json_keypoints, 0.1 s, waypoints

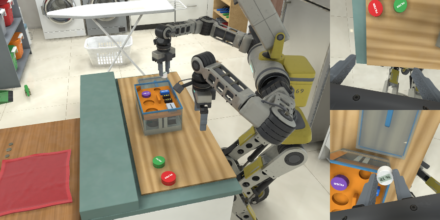R 505 -152 178, 0 0 -100, -70 -72 0, 30. L 330 318 250, 0 0 -100, 16 -99 0, 110. Base. Camera 362 1186 871, 9 -82 -56, -100 -9 -2
{"right": {"points": [505.0, -151.7, 297.9, 522.3, -133.9, 177.9, 487.3, -169.8, 178.0]}, "left": {"points": [330.3, 317.8, 370.3, 340.8, 254.1, 250.0, 319.8, 382.4, 250.5]}, "base": [0.0, 0.0, 0.000]}

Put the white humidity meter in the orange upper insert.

{"right": {"points": [532.3, -104.7, 293.3, 548.3, -94.6, 173.3, 516.9, -115.6, 173.3]}, "left": {"points": [330.3, 318.0, 370.4, 340.8, 254.2, 250.2, 319.8, 382.5, 250.6]}, "base": [0.0, 0.0, -0.001]}
